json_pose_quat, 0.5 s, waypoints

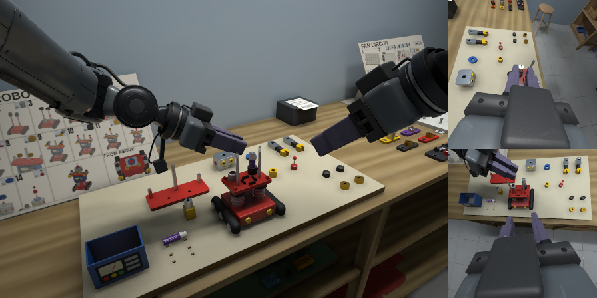R 74 -44 253, 65 27 -71, 38 -92 0, 38. L 246 44 178, -2 -87 -49, -100 1 1, 17. Base. Camera -219 195 430, 85 -23 -47, -28 -96 -4
{"right": {"position": [0.074, -0.044, 0.253], "rotation": [0.076, -0.906, -0.181, -0.375], "gripper": 0.038}, "left": {"position": [0.246, 0.044, 0.178], "rotation": [0.364, 0.608, -0.612, 0.351], "gripper": 0.017}, "base": [0.000, 0.000, 0.000]}

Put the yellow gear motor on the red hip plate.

{"right": {"rotation": [0.075, -0.906, -0.180, -0.375]}, "left": {"position": [0.244, 0.106, 0.136], "rotation": [0.169, 0.724, -0.649, 0.161]}}
